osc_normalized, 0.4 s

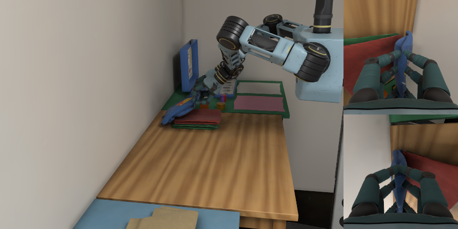R 572 -122 125, 68 21 -70, -68 -18 -71, 0, tips 19 -7 127, 19 2 126, -19 7 128, -19 -11 130. L 541 -5 126, 70 15 -70, 68 18 71, 0, tips 18 10 129, 19 -6 127, -19 -8 128, -19 10 129. Base. Camera 15 1545 624, 36 -87 -33, -93 -38 -3

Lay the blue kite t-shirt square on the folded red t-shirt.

[-0.121, -0.038, -0.126, -0.003, -0.021, -0.006, 1.00, 0.000, 0.000, 0.000, 0.000, 0.000, 0.000, 0.000, 0.000, 0.000, 0.000, 0.000, 0.000, -0.127, -0.030, -0.130, 0.005, -0.028, -0.002, 0.99, 0.000, 0.000, 0.000, 0.000, 0.000, 0.000, 0.000, 0.000, 0.000, 0.000, 0.000, 0.000, 0.000, 0.000, 0.000]
